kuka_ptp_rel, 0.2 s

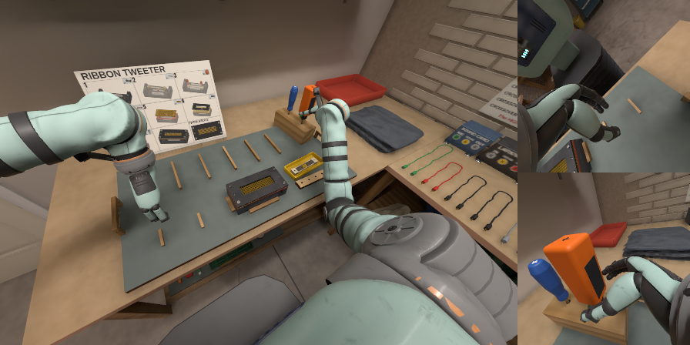R joints 28 29 33 100 28 -87 111, 560 -567 148, 83 8 -56, 3 -100 -9, 71, tips 13 -3 105, 18 81 106, 3 81 105. L joints 99 38 -80 95 153 -109 -69, 412 37 137, 24 0 -97, 97 0 24, 37, tips 13 -15 104, 18 -64 105, 3 -65 106. Torso joints 235. Base. Camera 134 -44 515, 52 -37 -77, -51 -86 7

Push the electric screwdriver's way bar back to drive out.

R: PTP_REL {A1 0.00, A2 -0.05, A3 0.04, A4 0.13, A5 0.22, A6 -0.25, A7 -0.03}
